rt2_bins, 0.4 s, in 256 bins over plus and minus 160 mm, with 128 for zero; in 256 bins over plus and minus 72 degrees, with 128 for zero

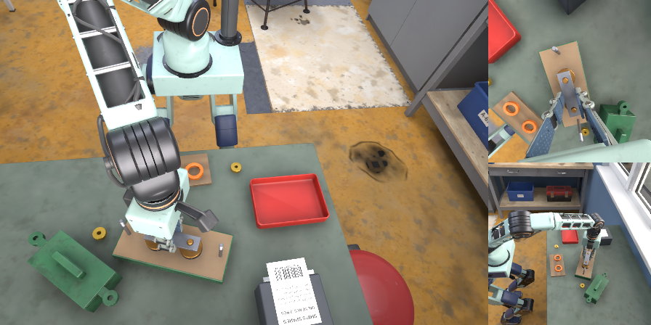R 589 -46 86, 1 0 -100, 94 -34 1, 27. Base. Camera 798 14 660, -53 15 -84, 13 99 9

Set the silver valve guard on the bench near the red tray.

0 126 131 143 128 128 125 255 128 128 128
